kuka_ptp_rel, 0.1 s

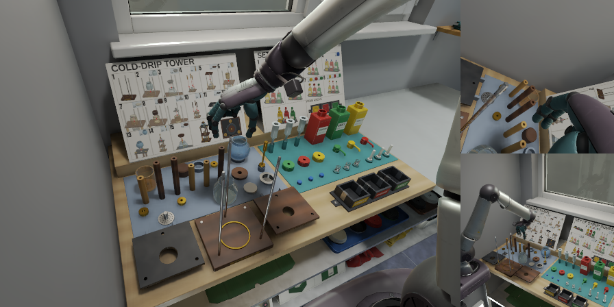R joints 25 31 12 98 43 52 -112, 541 -6 1045, 7 2 -100, 37 93 4, 66, tips 15 7 124, 24 87 125, 6 88 125, -10 40 66, -21 39 60. Torso joints 748. Base. Camera 93 226 1383, 69 -36 -63, -41 -91 6

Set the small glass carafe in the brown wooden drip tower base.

PTP_REL {A1 0.27, A2 3.11, A3 0.70, A4 -0.71, A5 -0.90, A6 -0.73, A7 -3.89}
GRIP(65.9)
